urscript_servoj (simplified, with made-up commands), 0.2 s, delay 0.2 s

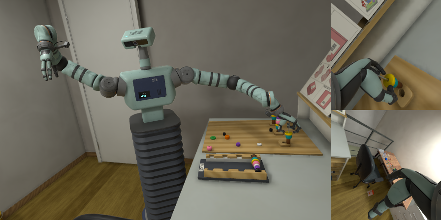R joints 39 127 -9 101 149 -92 42, 339 -421 513, 0 0 -100, 100 0 0, 81, tips 13 -10 103, 18 89 104, 3 90 105. L joints 19 74 -24 77 64 -73 86, 450 624 80, 0 0 -100, -57 -82 0, 22, tips 14 -15 91, 14 -61 92, 6 -37 53. Torso joints 399. Base. Camera 1279 -111 565, -95 15 -29, 19 97 -13
right: servoj([0.6885, 2.2142, -0.1598, 1.7609, 2.6028, -1.6002, 0.7404])
right: rq_move(0)
right: set_thumb([0.013, -0.010, 0.103])
right: set_index([0.018, 0.089, 0.104])
right: set_middle([0.003, 0.090, 0.105])
left: servoj([0.3339, 1.2922, -0.4243, 1.3502, 1.1094, -1.2742, 1.5066])
left: rq_move(186)
left: set_thumb([0.014, -0.015, 0.091])
left: set_index([0.014, -0.061, 0.092])
left: set_middle([0.006, -0.037, 0.053])
set_torso([0.399])
set_base([0.000, 0.000, 0.0000])

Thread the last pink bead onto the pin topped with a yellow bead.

right: servoj([0.6899, 2.2143, -0.1611, 1.7611, 2.6029, -1.6002, 0.7402])
left: servoj([0.3315, 1.3049, -0.4178, 1.3625, 1.1233, -1.2851, 1.5099])
left: rq_move(171)
left: set_thumb([0.013, -0.011, 0.091])
left: set_index([0.013, -0.066, 0.092])
left: set_middle([0.006, -0.036, 0.061])
